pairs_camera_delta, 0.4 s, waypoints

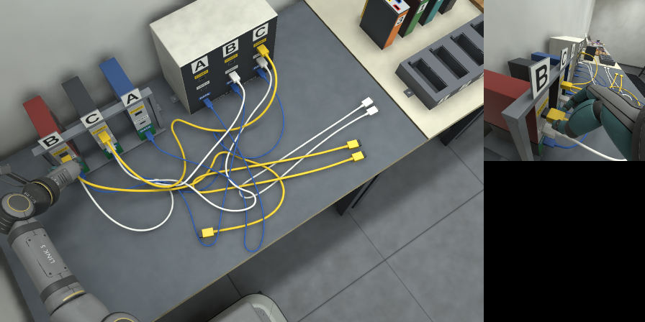R -403 8 1056, -30 -17 94, 87 -46 19, 6, tips 13 27 104, 13 54 105, 5 38 53. Base. Camera 1127, 0 -38 -92

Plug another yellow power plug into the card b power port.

position x=-4 y=-5 z=+2 rotation rx=-0.4 ry=+0.0 rz=+0.0 grip=-6 thumb thumb_x=+5 thumb_y=+27 thumb_z=-12 index index_x=+4 index_y=-28 index_z=-13 middle middle_x=+0 middle_y=+0 middle_z=+0 | base forward=+0 left=+0 turn_left=+0.0
